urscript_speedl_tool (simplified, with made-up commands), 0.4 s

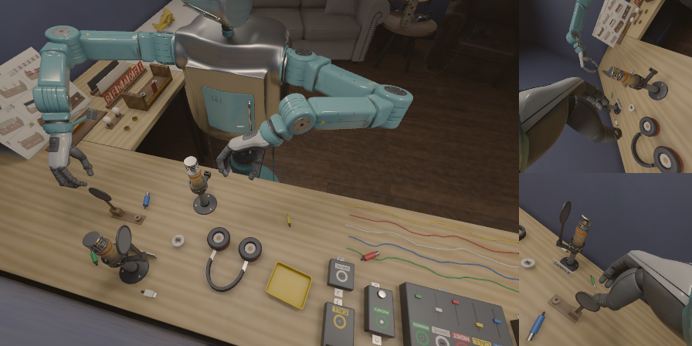R -510 592 421, 18 98 -7, -18 -4 -98, 23, tips 15 28 124, 21 66 126, 4 66 125. L -52 532 395, -18 92 -34, 98 13 -18, 52, tips 15 -13 124, 21 -81 125, 4 -80 125. Base. Camera 823, 0 80 60, 100 0 0

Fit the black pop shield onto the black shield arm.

right: speedl(in_tool([-0.002, 0.010, 0.000, 0.05, 0.04, 0.14]), a=5)
right: rq_move(193)
right: set_thumb([0.000, 0.000, 0.000])
right: set_index([0.000, 0.000, 0.000])
right: set_middle([0.000, 0.000, 0.000])
left: speedl(in_tool([-0.050, 0.225, 0.056, -0.20, -0.09, -0.71]), a=5)
left: rq_move(116)
left: set_thumb([0.000, 0.000, 0.000])
left: set_index([0.000, 0.000, 0.000])
left: set_middle([0.000, 0.000, 0.000])
set_base([0.000, 0.000, 0.000])
